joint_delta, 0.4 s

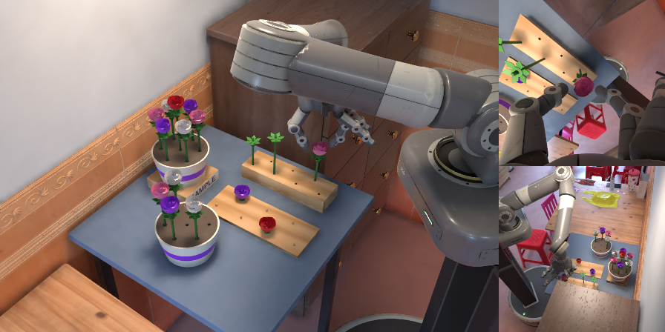R joints 2 72 -74 128 61 77 39, 233 -363 958, -4 1 -100, -99 12 4, 49, tips 0 -37 176, 30 125 157, 0 35 178, -30 124 157. Torso joints 891. Base. Camera 574 713 1827, -11 -75 -65, -99 15 0

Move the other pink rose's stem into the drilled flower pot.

R506512516499522493495499t500500500i500500500m500500500r500500500 B500500500
